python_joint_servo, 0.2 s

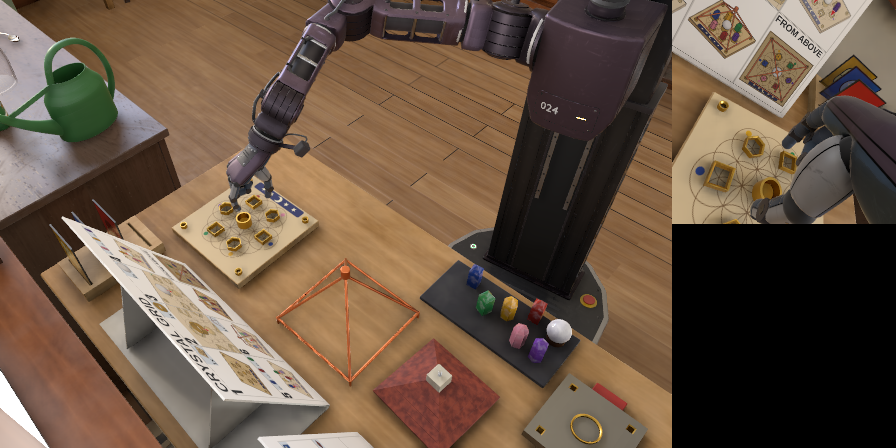R joints 108 63 -120 80 73 -49 49, 579 -421 110, 1 1 -100, 92 -38 0, 34, tips 12 7 104, 12 71 105, 5 36 62, -9 34 55, -18 33 49. Torso joints 572. Base. Camera 1073 186 881, -52 -42 -75, -59 81 -5
arm.servo_j([1.882, 1.108, -2.093, 1.396, 1.279, -0.860, 0.850])
arm.gripper.move(0.034)
arm.move_thumb(0.012, 0.007, 0.104)
arm.move_index(0.012, 0.071, 0.105)
arm.move_middle(0.005, 0.036, 0.062)
arm.move_ring(-0.009, 0.034, 0.055)
arm.move_little(-0.018, 0.033, 0.049)
torso.move(0.572)
base.move(0.000, 0.000, 0.000)

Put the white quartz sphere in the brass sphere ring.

arm.servo_j([1.917, 1.079, -2.091, 1.547, 1.232, -0.913, 0.938])
arm.move_ring(-0.009, 0.034, 0.056)
arm.move_little(-0.018, 0.033, 0.050)
